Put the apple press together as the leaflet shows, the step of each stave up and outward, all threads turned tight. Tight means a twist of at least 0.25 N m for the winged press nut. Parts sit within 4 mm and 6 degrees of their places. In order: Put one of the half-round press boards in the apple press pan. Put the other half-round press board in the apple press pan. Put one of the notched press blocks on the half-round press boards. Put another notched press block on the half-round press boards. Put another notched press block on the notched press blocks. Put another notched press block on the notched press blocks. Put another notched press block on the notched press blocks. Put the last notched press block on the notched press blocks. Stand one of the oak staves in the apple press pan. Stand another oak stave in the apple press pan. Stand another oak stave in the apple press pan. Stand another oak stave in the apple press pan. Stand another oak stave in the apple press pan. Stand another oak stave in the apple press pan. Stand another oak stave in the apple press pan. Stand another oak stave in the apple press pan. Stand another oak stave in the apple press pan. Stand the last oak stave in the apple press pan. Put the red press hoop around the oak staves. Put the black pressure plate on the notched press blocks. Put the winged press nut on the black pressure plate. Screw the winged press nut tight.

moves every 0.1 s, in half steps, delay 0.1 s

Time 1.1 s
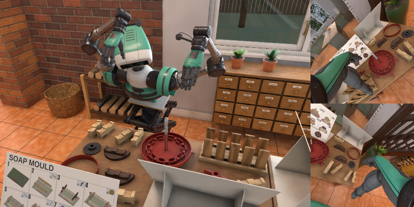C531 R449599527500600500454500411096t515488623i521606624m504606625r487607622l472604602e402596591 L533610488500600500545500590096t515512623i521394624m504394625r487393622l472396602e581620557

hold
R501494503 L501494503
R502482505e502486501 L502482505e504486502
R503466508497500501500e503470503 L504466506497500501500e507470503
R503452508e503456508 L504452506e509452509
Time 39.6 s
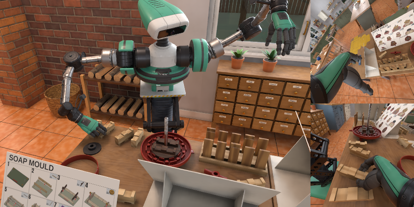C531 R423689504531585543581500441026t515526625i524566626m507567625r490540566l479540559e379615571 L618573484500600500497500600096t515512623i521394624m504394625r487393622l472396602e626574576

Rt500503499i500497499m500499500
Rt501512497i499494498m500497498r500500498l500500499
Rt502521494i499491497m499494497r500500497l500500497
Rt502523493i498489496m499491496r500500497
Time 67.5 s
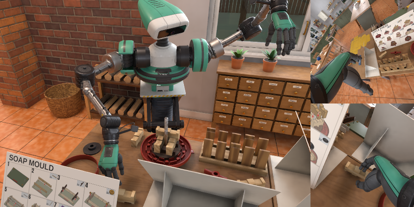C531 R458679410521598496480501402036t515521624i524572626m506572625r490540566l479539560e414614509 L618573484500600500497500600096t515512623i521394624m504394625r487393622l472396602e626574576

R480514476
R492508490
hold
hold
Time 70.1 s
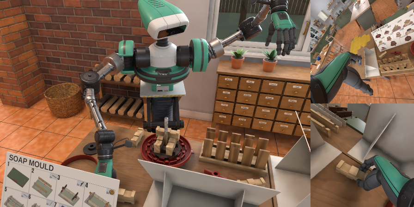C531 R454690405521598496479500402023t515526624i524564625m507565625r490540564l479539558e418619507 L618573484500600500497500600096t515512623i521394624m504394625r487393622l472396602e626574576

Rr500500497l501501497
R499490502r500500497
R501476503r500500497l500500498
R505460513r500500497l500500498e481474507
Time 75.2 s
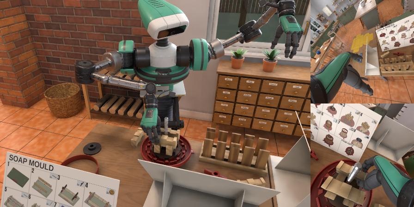C531 R498666459524597493468501405023t514527624i523564625m506565625r490543556l478542551e413605509 L630578487490599496486502599096t515512623i524395624m506394625r490460566l479461560e630582581

L548542506497488516500e514540513
L544548500498490519500e514544508
L537554495498492519500e514546504
L530560487498492519500e513550500
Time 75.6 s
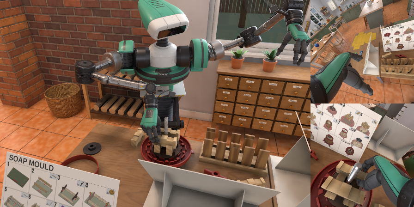C531 R498666459524597493468501405023t514527624i523564625m506565625r490543556l478542551e413605509 L639587487477597493478502598096t515512623i524395624m506394625r490460566l479461560e633591582

L520562480498494519500e513550491
L509560471501498518500e511546481
L497560463501500516500e510544474
L485556456500502515500e509542471
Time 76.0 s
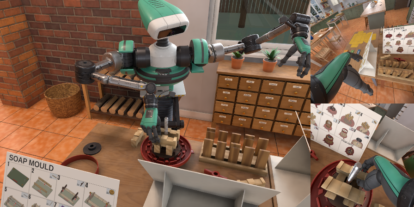C531 R498666459524597493468501405023t514527624i523564625m506565625r490543556l478542551e413605509 L641599483465593491475500597096t515512623i524395624m506394625r490460566l479461560e635600579

L472550450500504513500e506536463
Re503494499 L463544446502506510500e504526458
L456538443502508505500
L450526442501510503500e500514452
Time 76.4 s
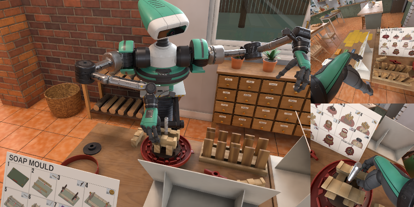C531 R498666459524597493468501405023t514527624i523564625m506565625r490543556l478542551e413604509 L635610472457590493479497598096t515512623i524395624m506394625r490460566l479461560e636607571

Re503496499 L446520445502510501500e497504453
Re503498499 L445512447501508498500e494492455
R499502502e501502498 L445504451499508493500e492486459
Re498506499 L448500454500508491500e491482461
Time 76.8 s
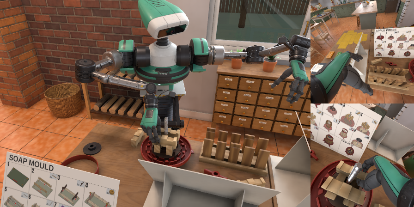C531 R499666459524597493468501405023t514527624i523564625m506565625r490543556l478542551e414604509 L623613460457590498486496599096t515512623i524395624m506394625r490460566l479461560e635606561

Re498508499 L455494460500506489500e490478465
L459490464500504487500e488476468
L465488471500504487500e489472475
L471486478500502487500e489468482
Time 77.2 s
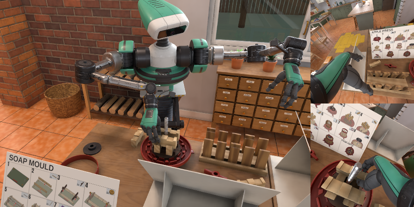C531 R498666459524597493468501405023t514527624i523564625m506565625r490543556l478542551e413605509 L615612453464593499490497599096t515512623i524395624m506394625r490460566l479461560e633601554

L478484481500502487500e490468484
L483486484500500487500e490472489
L487484485499500488500e492476494
L492486490498500490500e494480495
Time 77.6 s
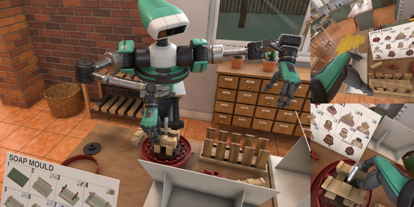C531 R498666459524597493468501405023t514527624i523564625m506565625r490543556l478542551e413605509 L611609449473596499490498600096t515512623i524395624m506394625r490460566l479461560e631595551

L494488493497500492500e495484496
L498490495499498493500e496486500
L499494497
L498496499499500497500
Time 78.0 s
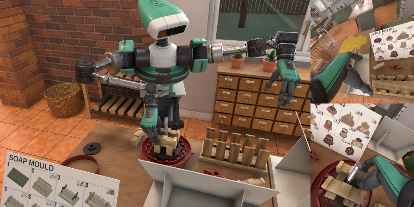C531 R498666459524597493468501405023t514527624i523564625m506565625r490543556l478542551e413605509 L610607447479598498490500599096t515512623i524395624m506394625r490460566l479461560e630592550

hold
Rt503522493 L500498500
hold
hold
Rt502514496i499492498m500494498 L498514495t500496501i500507501m500504500
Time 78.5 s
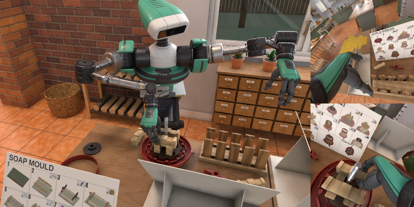C531 R498666459524597493468501405023t515527624i523564625m506565625r490543556l478542551e413605509 L610607447479598498490500599096t515512623i524395624m506394625r490460566l479461560e630592550

Rt500503500i500498500m500499500 L495530487t500491501i500512501m500509500
Rt500499500i500501500m500501500 L493552477t500489501i500514500m500512500
Rt500499500i500501500m500501500 L491566467t500487500i500511500m500512500
Rt500499500i500502500m500502500 L490582460500498500500t500488500i500512500m500512500
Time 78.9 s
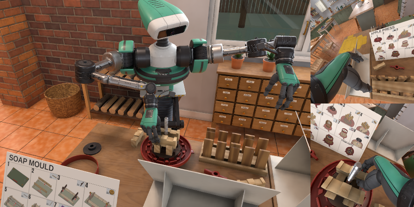C531 R498666459524597493468501405026t514525624i524566626m506566625r490543556l478542551e413605509 L609614444479598498490500600080t515502624i524409625m506405625r490460566l479461560e630594549

R500498500t500498500i500502500m500502500 L489590457t500488500i500513500m500512500e494510480
R500480500t500495500i500506500m500505500r500499502l500499501 L489596457t500487500i500512500m500512500e492510474
R498462499t500496500r500500504l501497503 L489594457t500489500i500505500m500511500e489510471
R494456499t501498500r500499503l500499504 L489594457t500497500i500503500m500505500
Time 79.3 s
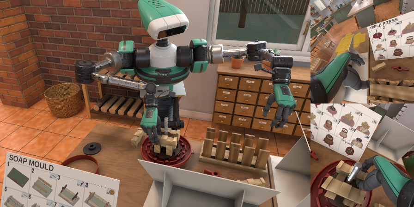C531 R498664459524597493468501405034t514521624i524570626m506570625r490542557l478541551e413603509 L606633435479598498490500599049t515486624i524424625m506420625r490460566l479461560e628596543

R482462501t501500500r500498506l500499503 L487594457t500498500m500504500
R454458499501492503500m500501500l501499505 L488596455i500502500m500501500
R423452496500482504500t500501500r500501503e432480557 L487596457t500490499i499506499m500505499r500499498l500500498
R397448495501464512500r500500502l501500504 L487594457t500499500i500501500m500501500r500499500l501500500
